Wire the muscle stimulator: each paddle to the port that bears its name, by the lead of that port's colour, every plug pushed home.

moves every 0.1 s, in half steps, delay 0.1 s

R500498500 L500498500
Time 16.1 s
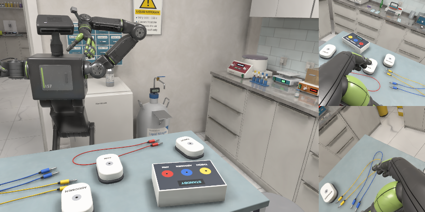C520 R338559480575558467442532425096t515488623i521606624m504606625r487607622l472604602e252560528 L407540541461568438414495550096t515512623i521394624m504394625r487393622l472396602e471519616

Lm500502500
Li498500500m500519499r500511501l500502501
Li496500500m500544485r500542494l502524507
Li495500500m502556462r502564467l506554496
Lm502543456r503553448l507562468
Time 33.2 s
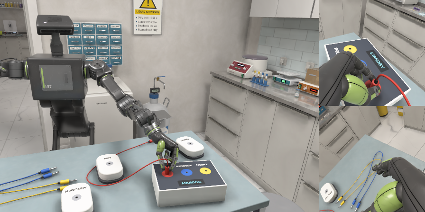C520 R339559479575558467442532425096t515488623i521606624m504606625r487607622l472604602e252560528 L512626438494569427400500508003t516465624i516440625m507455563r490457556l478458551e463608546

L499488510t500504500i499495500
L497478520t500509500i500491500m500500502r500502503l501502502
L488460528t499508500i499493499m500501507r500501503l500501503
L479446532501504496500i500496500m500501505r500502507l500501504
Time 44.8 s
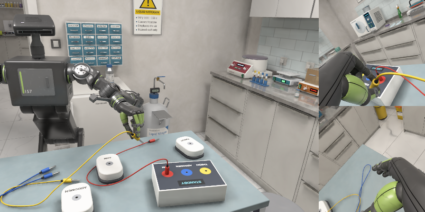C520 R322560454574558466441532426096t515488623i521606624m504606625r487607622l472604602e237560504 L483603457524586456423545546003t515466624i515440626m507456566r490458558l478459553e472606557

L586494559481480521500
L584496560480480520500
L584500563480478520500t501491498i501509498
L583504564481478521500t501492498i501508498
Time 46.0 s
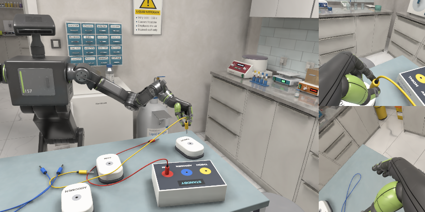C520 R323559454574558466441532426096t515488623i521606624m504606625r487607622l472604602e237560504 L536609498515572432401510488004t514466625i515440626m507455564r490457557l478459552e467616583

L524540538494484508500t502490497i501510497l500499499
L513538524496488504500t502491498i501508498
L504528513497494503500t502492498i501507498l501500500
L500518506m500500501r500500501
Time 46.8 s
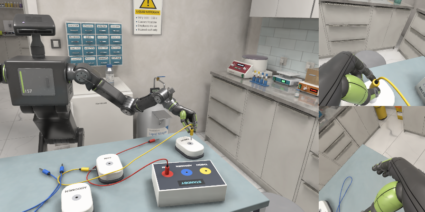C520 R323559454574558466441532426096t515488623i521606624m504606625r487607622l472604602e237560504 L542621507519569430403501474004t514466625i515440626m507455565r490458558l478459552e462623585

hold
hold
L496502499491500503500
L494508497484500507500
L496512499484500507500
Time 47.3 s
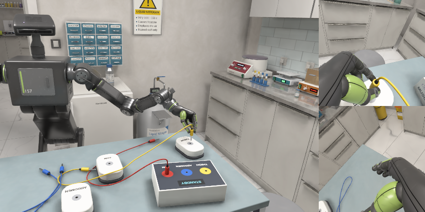C520 R323559454574558466441532426096t515488623i521606624m504606625r487607622l472604602e237560504 L542622507517566427403497475004t514466625i515440626m507455565r490458558l478459552e461625584

L497510500490500504500
L497510500
L497506500
L497508500
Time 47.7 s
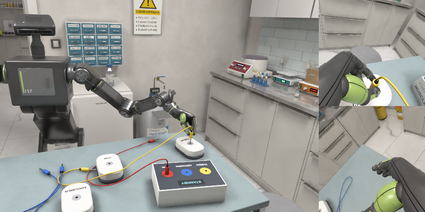C520 R323559454574558466441532426096t515488623i521606624m504606625r487607622l472604602e237560504 L542625506516563424403494475004t514466625i515440626m507455565r490458558l478459552e459627584

L497508500
hold
hold
hold
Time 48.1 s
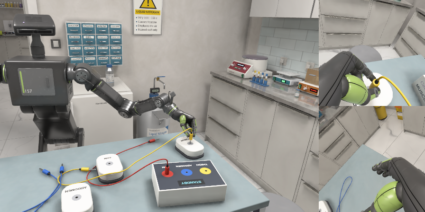C520 R323559454574558466441532426096t515488623i521606624m504606625r487607622l472604602e237560504 L542626506516563424403494475004t514466625i515440626m507455565r490458558l478459552e458627584

Lt503491498
hold
L496494501
hold
hold
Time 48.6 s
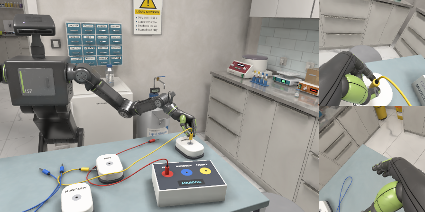C520 R323559454574558466441532426096t515488623i521606624m504606625r487607622l472604602e237560504 L542626506516563424403494475004t515466625i515439626m507455565r490458558l478459552e458627584

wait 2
Lt503487496i502513496m500501501r500500501
L497498500t504480493i504519493r500501500
L497502500t504478491i504521491m500500499r500500499l501500499
L496508501t504478491i503522491
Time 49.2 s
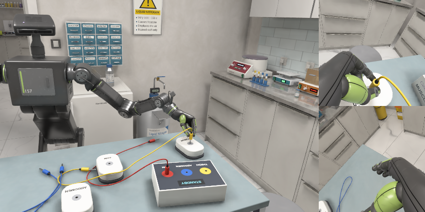C520 R323559454574558466441532426096t515488623i521606624m504606625r487607622l472604602e237560504 L542626506516563424403494475002t515465625i517440626m507456565r490458558l478459553e458627584

L497518503i502522491m500499498r500499498e493506507
L499526501t504478492l500499499e491508506
L497538500t505474489i505526489e489512503
L497540500t505470487i505530486m500500499e487512501
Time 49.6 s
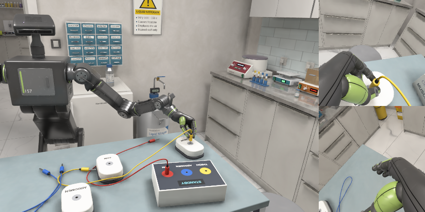C520 R322559454574558466441532426096t515488623i521606624m504606625r487607622l472604602e237560504 L542629506516562424403495475002t515465624i516440626m507455564r490457556l479459551e457628585

L494542500t504466484i506533483e487512501
L494544500t504462481i507537480e487512501
L497536497t504460477i508541475e492508500
L499532499t505458476i509542474e494506500
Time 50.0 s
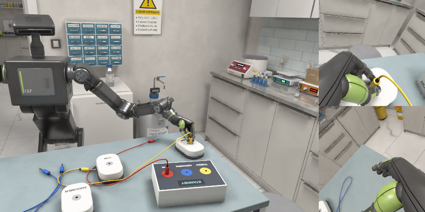C520 R322559454574558466441532426096t515488623i521606624m504606625r487607622l472604602e237560504 L542633506517561423403496475002t517464624i516440626m507455563r490457556l478458551e456630585

L499532499e494506500
L499530499t504459476e496504499
L499518499
L499504499
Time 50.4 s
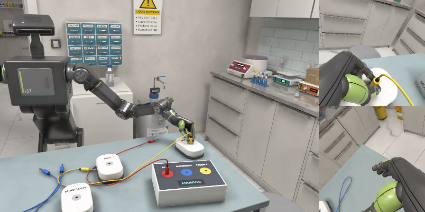C520 R322559455574558466441532426096t515488623i521606624m504606625r487607622l472604602e237560504 L541633506518561423403496475001t517463624i516440626m507455563r490457556l478458551e455630585

L499498499
L499496499
L499496499
L499496499500500500500
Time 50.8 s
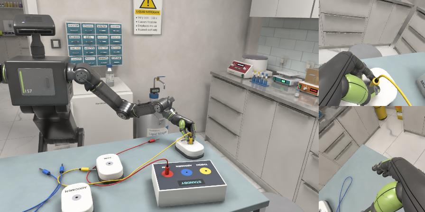C520 R323559454574558466441532426096t515488623i521606624m504606625r487607622l472604602e237560504 L541633506516563424403494475001t515463624i516440626m507455563r490457556l478458551e456630585

Lt506465482i508538480r500499499
Lt505472488i506531486m500499498r500499498l500500499
Lt503481493i504521492m500499499r500499499
L497496500t501493498i501507498m499500500r500501500
L496494499t500500499i500499500m500501501r500501501l500500501
Lt499502500i498497500
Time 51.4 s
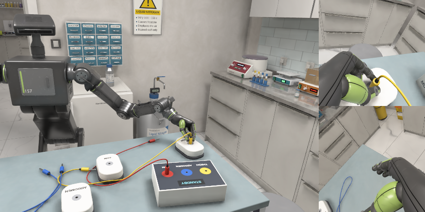C520 R323559454574558466441532426096t515488623i521606624m504606625r487607622l472604602e237560504 L541633506516563424403494474003t515465624i516439626m506455562r490457555l478458550e456630585

L497494500t500504499i499496499
L494486508t500511500i499491499m500500502r500500503l500500501
L486476517t501509500i500492499m500501507r500501503l501502503
L469462520500502500500i500497500m500501506r500502507l501503506
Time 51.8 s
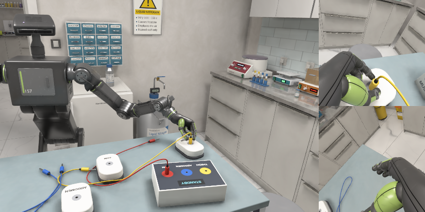C520 R323559454574558466441532426096t515488623i521606624m504606625r487607622l472604602e237560504 L541631507516563424403494475013t515471624i515432625m507455563r490458557l478458551e456629585

L453452515499506499500m500500506r500501504l501502504
L439452504500520497500i500503500m499500506l501502503e496496532
L434458492501532496500m500500502r500500502l501501503e501490535
L435464483501538496500m500500502e501488530
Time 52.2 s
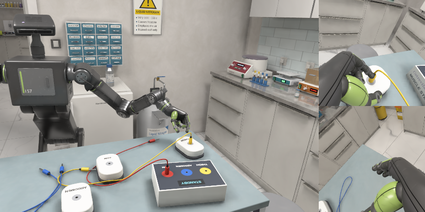C520 R323559454574558466441532426096t515488623i521606624m504606625r487607622l472604602e237560504 L530622509510563423401496484017t515475624i515431626m506456572r490459562l479461556e455630590

L438472480499538496500m500500502e503490523
L437474475499540496500r500500502
L438478474500540494500l500499501
L438478471500538494500
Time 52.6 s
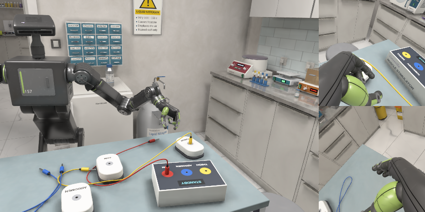C520 R323559454574558466441532426096t515488623i521606624m504606625r487607622l472604602e237560504 L515616504489563423401499513016t515475624i515431625m506457574r490459565l479462559e455627595

L438482471499538496500r500501501
L437482470500538497500
L437484470501538496500
L438484468500538494500
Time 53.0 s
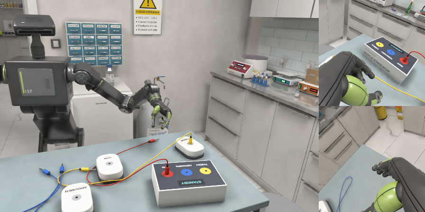C520 R323559454574558466441532426096t515488623i521606624m504606625r487607622l472604602e237560504 L501613498470564429409502540016t515475624i515431625m506457574r490460566l479461560e457625596

L437486467500540494500
L437488467499540496500
L437490467499538496500
L435490466500538494500
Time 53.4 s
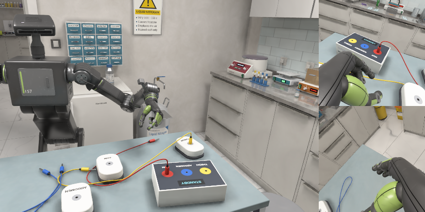C520 R323559454574558466441532426096t515488623i521606624m504606625r487607622l472604602e237560504 L485611490452566442427506568016t515475624i515431625m506457574r490460566l479461560e461622593

L435490466500538494500
L437492467499538496500e523476478
L437492467499538496500
L437494467500538494500
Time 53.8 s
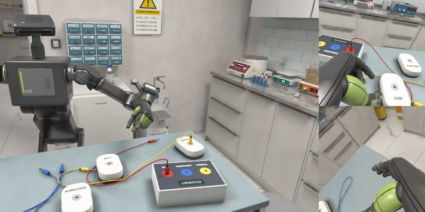C520 R323559454574558466441532426096t515488623i521606624m504606625r487607622l472604602e237560504 L471610483440568458449509586016t515475624i515431625m506457574r490460566l479461560e466617587

L434494467500538494500
L432496466500538494500
L434496467499536496500
L439496470500534497500
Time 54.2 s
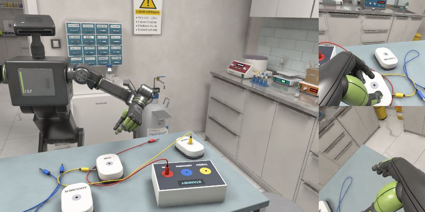C520 R323559454574558466441532426096t515488623i521606624m504606625r487607622l472604602e237560504 L458610477434570475473509596016t515475624i515431625m506457574r490460566l479461560e470612581

L449498474500528497500
L458498480499522496500
L465498487500518497500
L475498491499514499500
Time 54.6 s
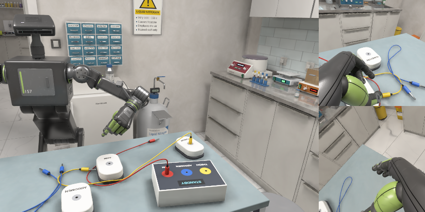C520 R323560454574558466441532426096t515488623i521606624m504606625r487607622l472604602e237560504 L448610472432572488493510599016t515475624i515431625m506457574r490460566l479461560e472609572

L483498494500508500500
L492498497500504500500
hold
hold
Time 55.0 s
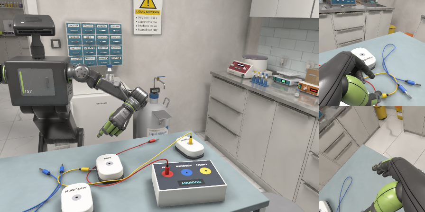C520 R323559454574558466441532426096t515488623i521606624m504606625r487607622l472604602e237560504 L445610471431572492499510600016t515475624i515431625m506457574r490460566l479461560e472609567

hold
hold
hold
L500500503
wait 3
B499504499
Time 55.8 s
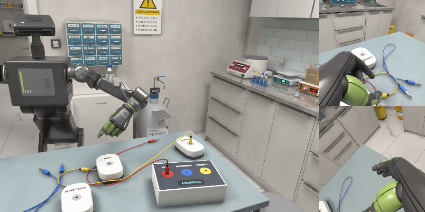C520 R323559454574558466441532426096t515488623i521606624m504606625r487607622l472604602e237560504 L446610471431572492499510600016t515475624i515431625m506457574r490460566l479461560e472609568

B497515495
B494529489
L508500506 B492540485
B491544484
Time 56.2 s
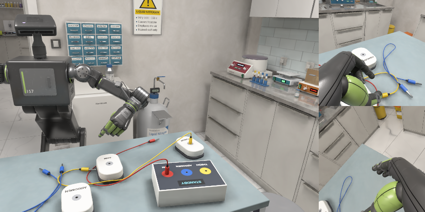C520 R324560456574557465440533427096t515488623i521606624m504606625r487607622l472604602e241560507 L448610471432573493500510600016t515475624i515431625m506457574r490460566l479461560e477609568

B492541486
B494530490
B497514495
hold
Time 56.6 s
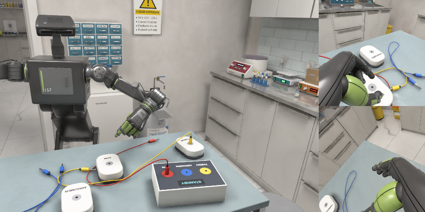C520 R341559464572558462437531429096t515488623i521606624m504606625r487607622l472604602e256560518 L464611474430572496505510599016t515475624i515431625m506457574r490460566l479461560e494609568

hold
hold
hold
hold
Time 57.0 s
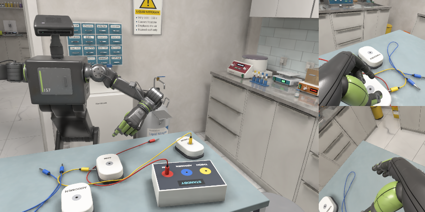C520 R336560463572557462437533429096t515488623i521606624m504606625r487607622l472604602e255560518 L460610472432573496505510599016t515475624i515431625m506457574r490460566l479461560e494609567

hold
hold
hold
hold
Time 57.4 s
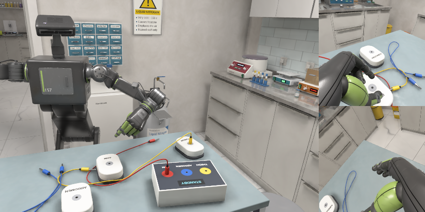C520 R339559463572558462437532429096t515488623i521606624m504606625r487607622l472604602e256560518 L462610473431572496505510599016t515475624i515431625m506457574r490460566l479461560e494609568

L490498499499504499500
R500498503 L483500494500510497500
L469502488500518497500
L456502484500524497500
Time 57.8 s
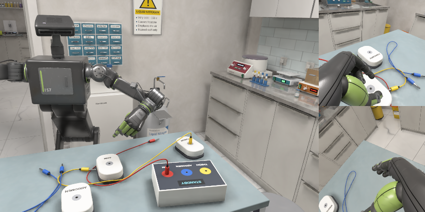C520 R338559463572558462437532429096t515488623i521606624m504606625r487607622l472604602e256560518 L460611472432573500510510599016t515475624i515431625m506457574r490460566l479461560e493610563

L445504478499528496500
L438504477499532496500
L432504477500536494500
L432506477500536494500
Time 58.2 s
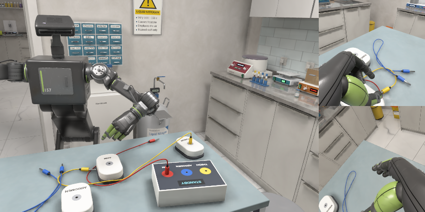C520 R338560463572558462437532429096t515488623i521606624m504606625r487607622l472604602e256560518 L450612468435575512529509595016t515475624i515431625m506457574r490460566l479461560e489611553

L432508477499536496500
L434510478499534496500
L432512480500534494500
L434516481500534494500
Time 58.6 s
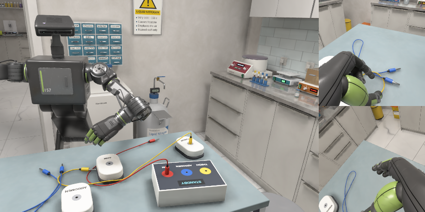C520 R338560463572558462437532429096t515488623i521606624m504606625r487607622l472604602e256560518 L434615463445577531557508582016t515475624i515431625m506457574r490460566l479461560e478611533

L435518483499536496500
L434522484499536496500
L436526487500534494500
L439530490500534494500
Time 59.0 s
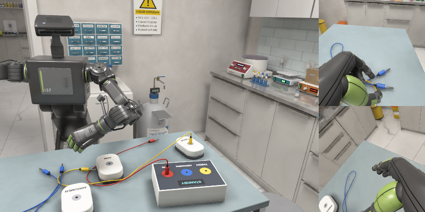C520 R338560463572558462437532429096t515488623i521606624m504606625r487607622l472604602e256560518 L420620459458579544577505564016t515475624i515431625m506457574r490460566l479461560e466608520

L443538494497536494500
L451546498497534494500
L463548503499532496500
L475546505500526497500
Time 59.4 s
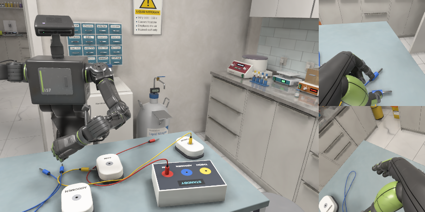C520 R338560463572558462437532429096t515488623i521606624m504606625r487607622l472604602e256560518 L410628458472580552590502544016t515475624i515431625m506457574r490460566l479461560e456607513

L483544508500520497500
L489540508500514497500
L494532506
L497520503
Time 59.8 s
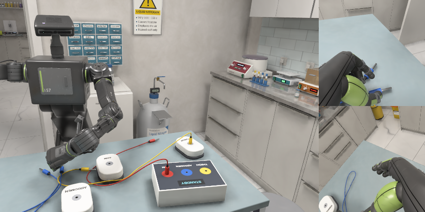C520 R338560463572558462437532429096t515488623i521606624m504606625r487607622l472604602e255560518 L406639459483581557596500529016t515475624i515431625m506457574r490460566l479461560e448606510

L499510504
hold
hold
hold
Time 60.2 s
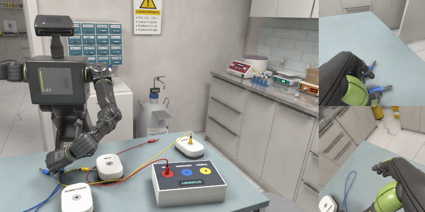C520 R338560463572558462437532429096t515488623i521606624m504606625r487607622l472604602e255560518 L405641459483581557596500529016t515475624i515431625m506457574r490460566l479461560e448607510

hold
hold
L503498503
hold
L503498503
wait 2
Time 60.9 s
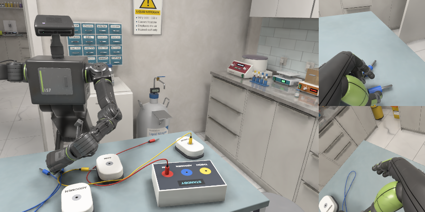C520 R338560463572558462437532429096t515488623i521606624m504606625r487607622l472604602e255560518 L406641459483581556596500529016t515475624i515431625m506457574r490460566l479461560e448607510

L503506503
L506516503500502500500
L504522504
L503520503
L503516503
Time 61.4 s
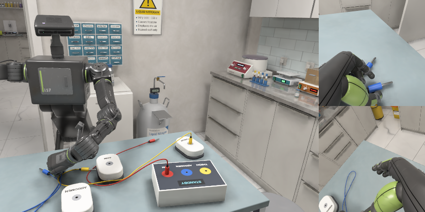C520 R338560463572558462437532429096t515488623i521606624m504606625r487607622l472604602e255560518 L406644460484581557596500528016t515475624i515431625m506457574r490460566l479461560e447607510

L500508503497500500500
L500502503
hold
Li500502500
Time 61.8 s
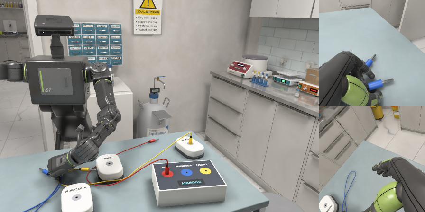C520 R338560463572558462437532429096t515488623i521606624m504606625r487607622l472604602e255560518 L407647460484581556596500528016t515475624i515431625m506457574r490460566l479461560e447608510

Lt500494499i501507499m500500499r500500499l500500499
Lt499500500i500501500m500500501r499500500l500501500
L501500501i500498500
L500502503t500502501m500500501r500500501l500500501
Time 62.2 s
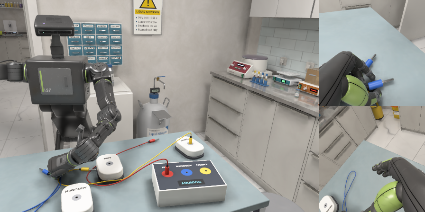C520 R338560463572558462437532429096t515488623i521606624m504606625r487607622l472604602e255560518 L407647459484581556596500528012t515473624i515435625m506457574r490460566l479461559e447608510

hold
L501502504t499502501
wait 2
Lt499495500i500505500
hold
L501500504
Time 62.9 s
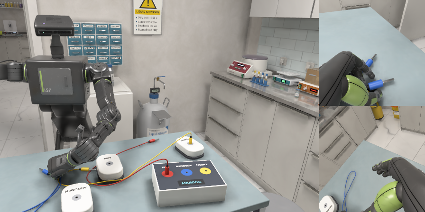C520 R338560463572558462437532429096t515488623i521606624m504606625r487607622l472604602e255560518 L407647459484581556596500528014t516473625i515432625m506457574r490460566l479461560e447608510

Lt499495500i500505500
Lt498495500i500505500
Li500505500
Lt498494500i500506500
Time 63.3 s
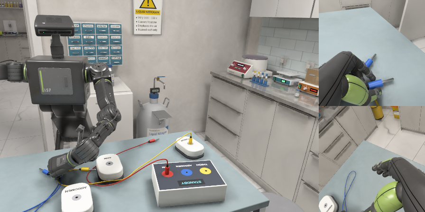C520 R338560463572558462437532429096t515488623i521606624m504606625r487607622l472604602e255560518 L407647459484581556596500528005t517468625i515439626m506457574r490460566l479461560e447608510

Lt499495498i501504498r500500499l500500499
Lt500490496i502509496m500500497r500500498l500500498
Lt500485494i502514494r500500497l501500497
Lm500500497r500500497
